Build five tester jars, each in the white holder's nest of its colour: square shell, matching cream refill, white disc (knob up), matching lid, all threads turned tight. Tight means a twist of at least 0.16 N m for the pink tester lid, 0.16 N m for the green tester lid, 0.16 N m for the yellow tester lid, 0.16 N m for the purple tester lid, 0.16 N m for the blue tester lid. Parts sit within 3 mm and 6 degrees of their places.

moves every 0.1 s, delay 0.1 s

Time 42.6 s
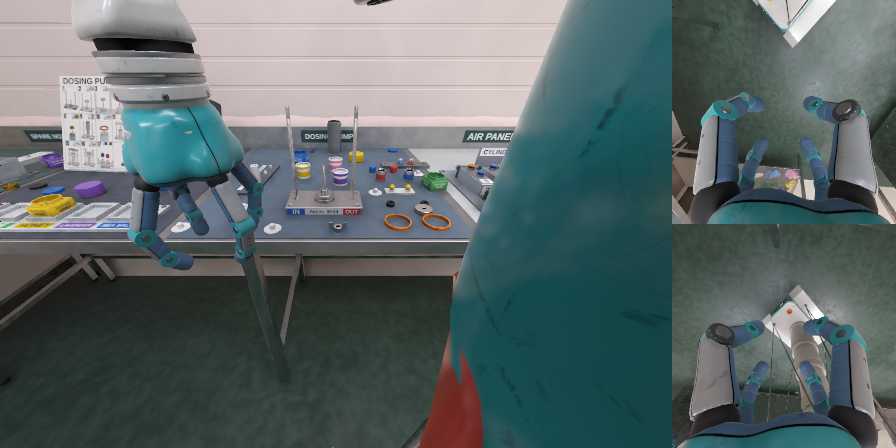C535 R471537298501600500583499444060t500463623i536500623m500537623r464500623e516470352 L419537221500600500581500441060t500536623i536500623m500464623r464500623e390471156 E446534

hold
hold
R501496500t500499500i501500500m500501500r499500500
R505485505500501500500
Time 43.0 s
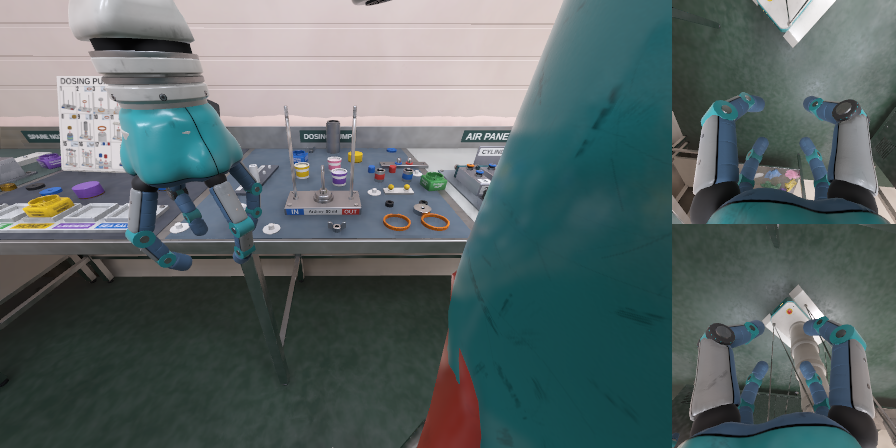C535 R471537298501600500583499444060t500463623i537500623m500537623r463500623e516469352 L419537221500600500581500441060t500536623i536500623m500464623r464500623e391471156 E446534

R511475513500502501500t500499500
R524476530500504501500i501500500m500501500r499500500
R535483545500506500500
R542491552500507499500
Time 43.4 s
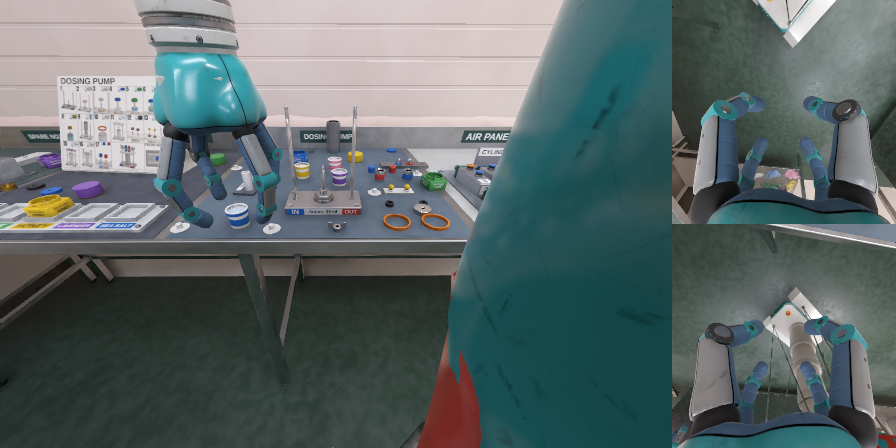C535 R480528310500600500579500439062t500463623i537500623m500538623r463500623e533463358 L419537221500600500581500441060t500536623i536500623m500464623r464500623e391471156 E446534

R542496552500507500500
R543499550500508500500e570485496
R546500548501508500500e568483489
R551501546501508499500e565481482
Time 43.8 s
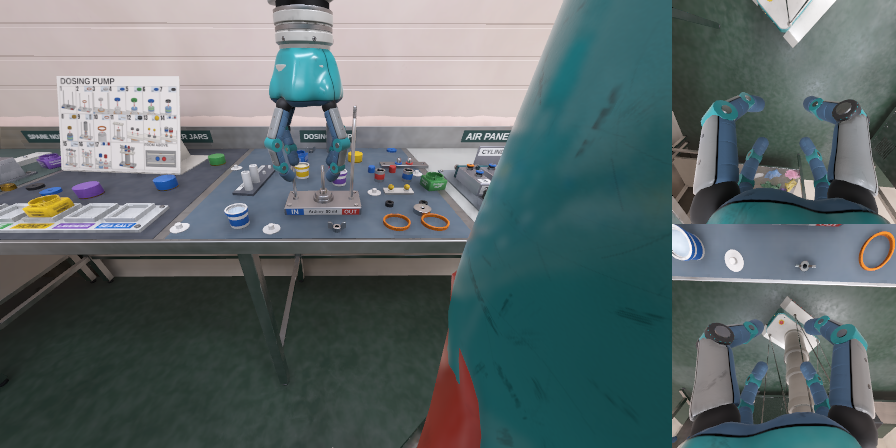C535 R498528332499600500572500430062t500462623i538500623m500538623r462500623e564456357 L419537221500600500581500441060t500536623i536500623m500464623r464500623e391471156 E446534

R553502541500507499500
R555503538500507500500
R557503536501508500500
R559503536501508500500
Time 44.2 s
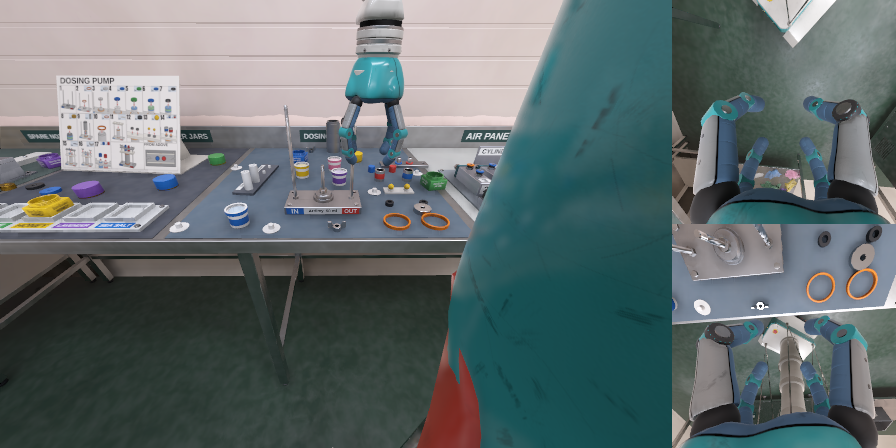C535 R521529349500600500563500423062t500462623i538500623m500538623r462500623e588448345 L419537221500600500581500441060t500536623i536500623m500464623r464500623e390471156 E446534

R557504535500507500500
R554504537500507499500
R553505541500508499500
R550505544500508500500
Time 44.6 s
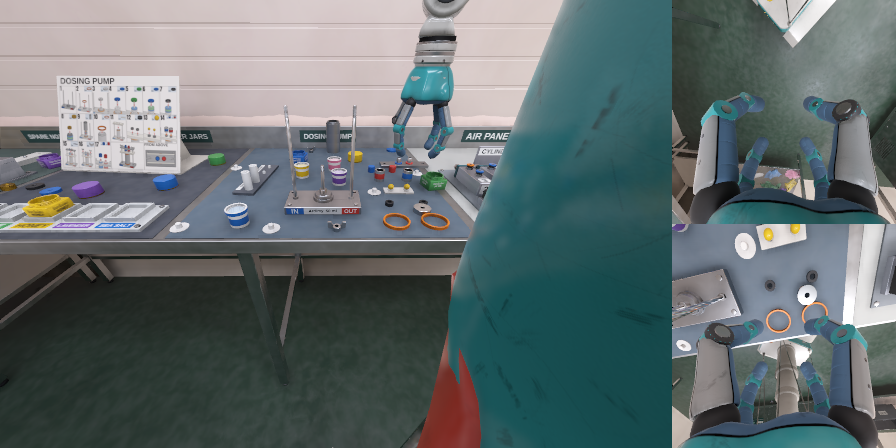C535 R545532365500600500554500416062t500462623i538500623m500538623r462500623e599442334 L419537221500600500581500441060t500536623i536500623m500464623r464500623e390471156 E446534

R548506546500507500500
R544508549501507500500
R540510551501507499500
R536514553500507500500
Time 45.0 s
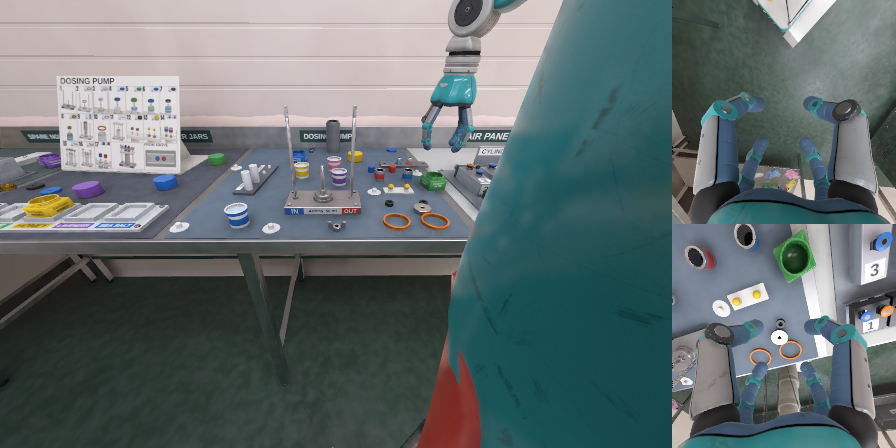C535 R564535386500600500544500410062t500462623i538500623m500538623r462500623e598443336 L419537221500600500581500441060t500536623i536500623m500464623r464500623e390471156 E446534

R532518551500507500500
R523523538501505500500
R514525522501503499500
R506517509
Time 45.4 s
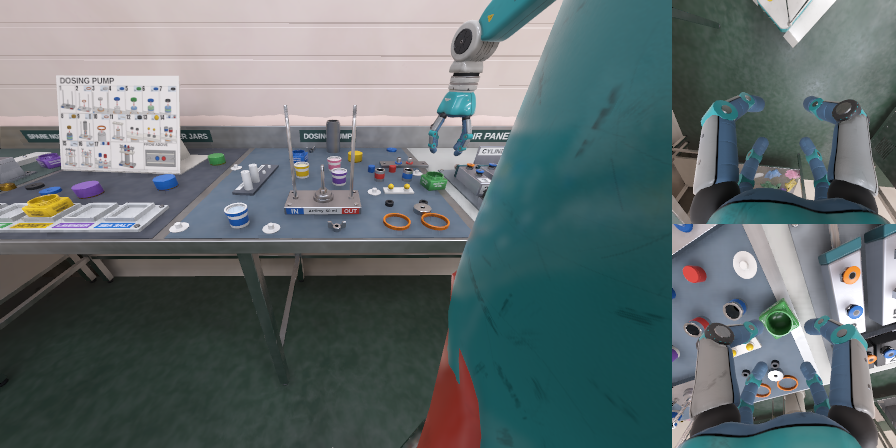C535 R573544402499600499538500407062t500462623i538500623m500538623r462500623e592450343 L419537221500600500581500441060t500536623i536500623m500464623r464500623e390471156 E446534

R502508503
R501502500
hold
hold
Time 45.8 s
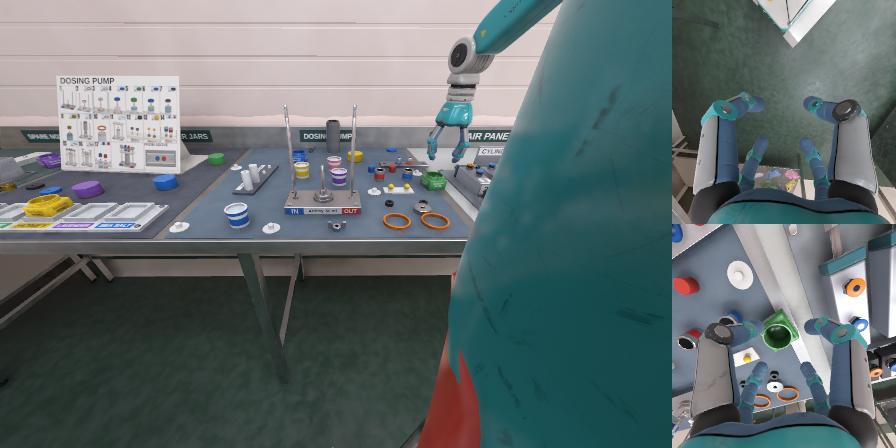C535 R574548403500600500537500407062t500462623i538500623m500538623r462500623e590453346 L419537221500600500581500441060t500536623i536500623m500464623r464500623e390471156 E446534

hold
R494507496500506500500
R488516493500512500500
R488521493500511500500
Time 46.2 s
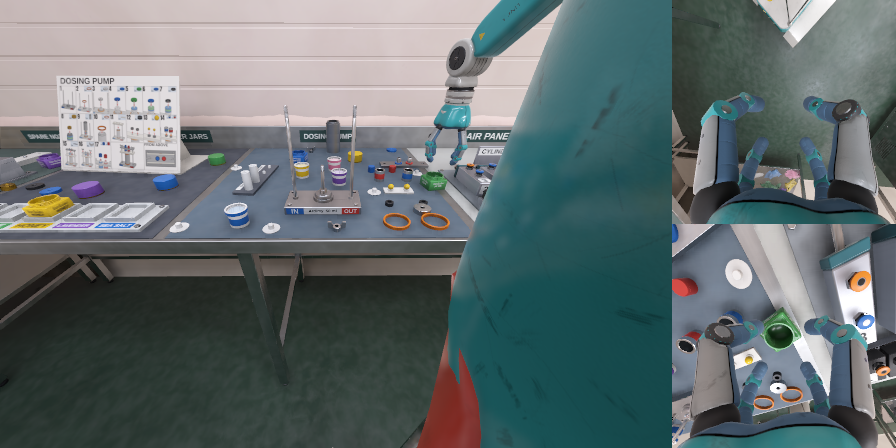C535 R572551402500600500529500404062t500462623i538500623m500538623r462500623e589454347 L419537221500600500581500441060t500536623i536500623m500464623r464500623e390471156 E446534

R492523495500508500500e491508507
R497524497e489509508
R499524500
R500521500
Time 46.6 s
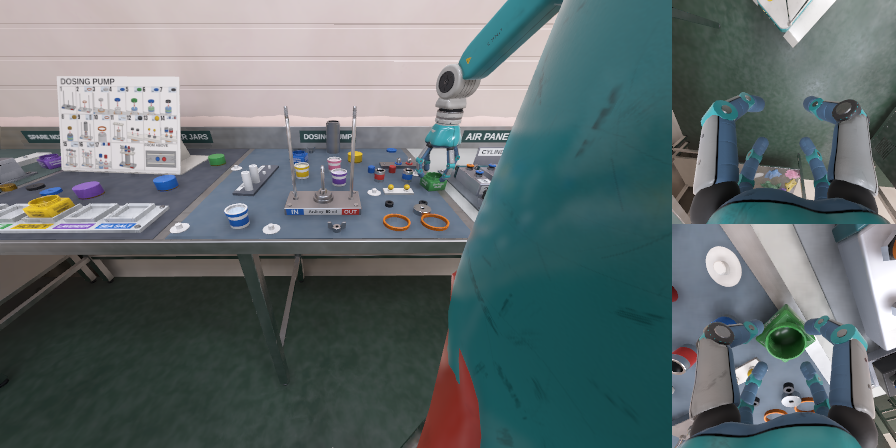C535 R569562401500600500522500402062t500462623i538500623m500538623r462500623e584459350 L419537221500600500581500441060t500536623i536500623m500464623r464500623e391471156 E446534

R501515500
R501507499
hold
hold
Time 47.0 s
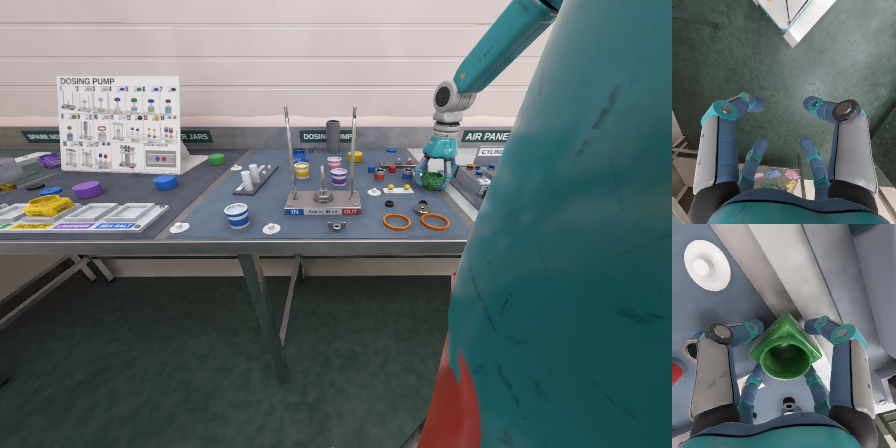C535 R570567401500600500522500402062t500462623i538500623m500538623r462500623e583462351 L419537221500600500581500441060t500536623i536500623m500464623r464500623e390471156 E446534

hold
Rt500504500i495500500m500496500r504500500
R500499500500499501500m500495500r505500500
R500499500500498501500t500505500i495500500m500495500r505500500
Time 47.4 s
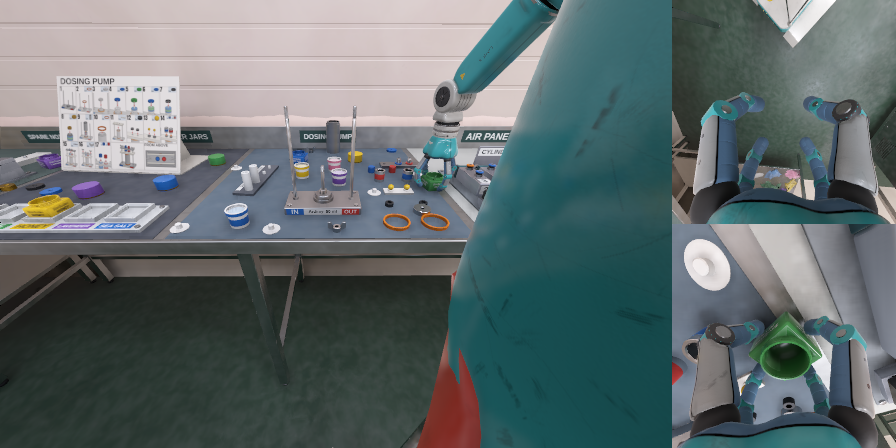C535 R570567401500600500522500403058t500464623i536500623m500536623r464500623e583462351 L419537221500600500581500441060t500536623i536500623m500464623r464500623e391471156 E446534

Rt500504500i494500500m500495500r505500500
R500498499500500500500t500504500i494500500m500495500r505500500
R500496499500502500500t500499500i499500500m500495500r505500500
R501490500t500503499i494500498m500495498r505500498
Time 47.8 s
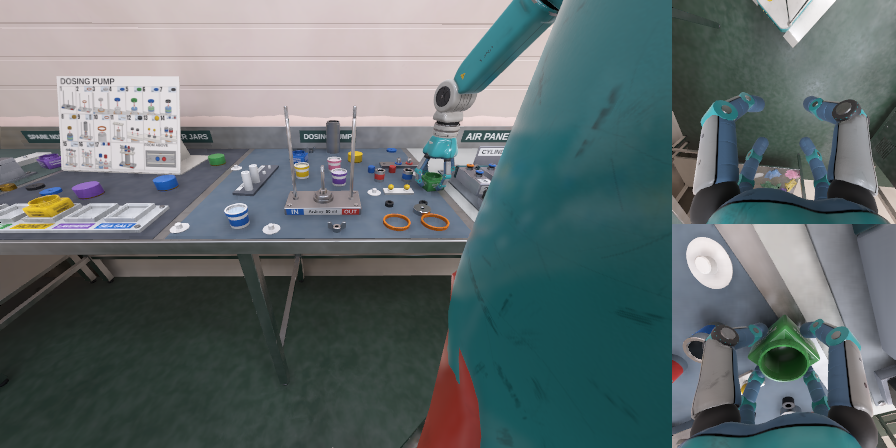C535 R569566401500600500523500403051t500467623i532500624m500532624r468500624e583462351 L419537221500600500581500441060t500536623i536500623m500464623r464500623e390471156 E446534

R501482500t500508498i488500496m500489497r511500497
R501472500t500513496i481500493m500484494r516500494
R501464499m500483494r517500494
R500459499
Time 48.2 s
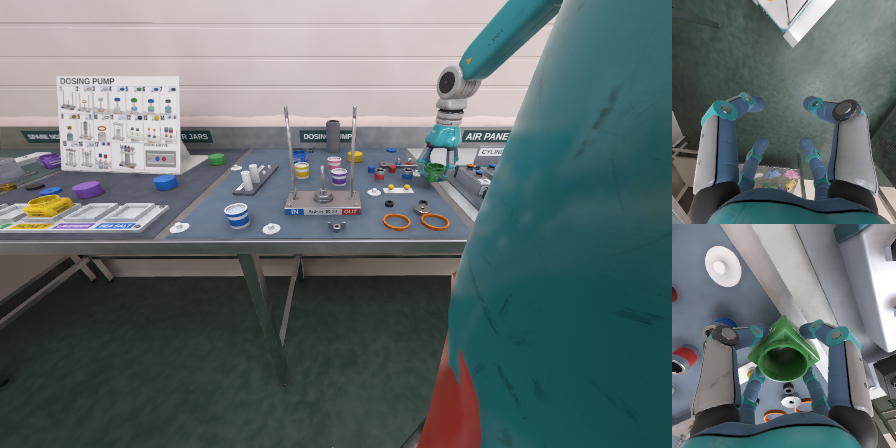C535 R570556401500600500522500402048t500469623i531500623m500530623r470500623e587456348 L419537221500600500581500441060t500536623i536500623m500464623r464500623e390471156 E446534

R500459499
R501459500
R501462500
R501476499
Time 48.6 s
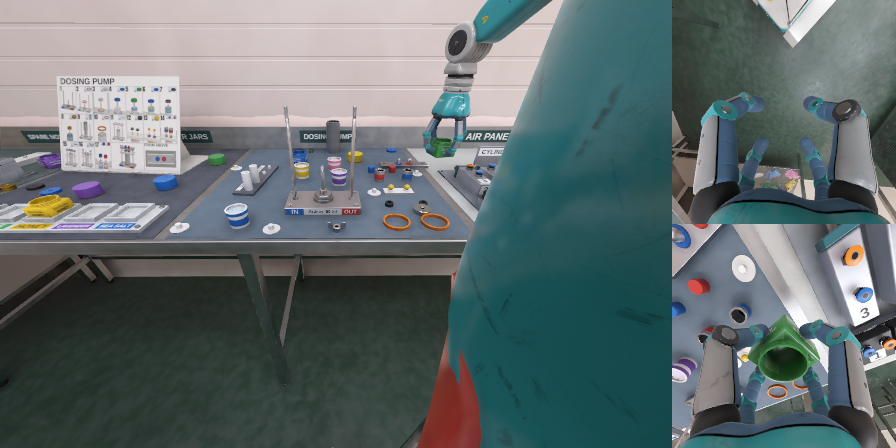C535 R570539401500600500522500403048t500469623i531500623m500530623r470500623e593449342 L419537221500600500581500441060t500536623i536500623m500464623r464500623e390471156 E446534

R500491499
hold
hold
hold
